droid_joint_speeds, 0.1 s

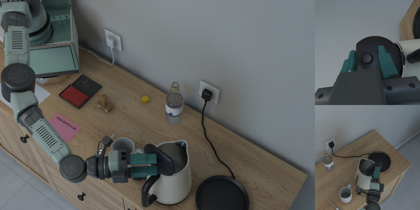R joints 5 94 73 41 21 51 -27, 667 344 275, 9 100 -1, 17 -2 -98, 44. Camera 1202 280 1309, -58 9 -81, 15 99 0

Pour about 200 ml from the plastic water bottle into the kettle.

[0.00, 0.00, 0.00, 0.00, 0.00, 0.00, 0.00, 0.53]
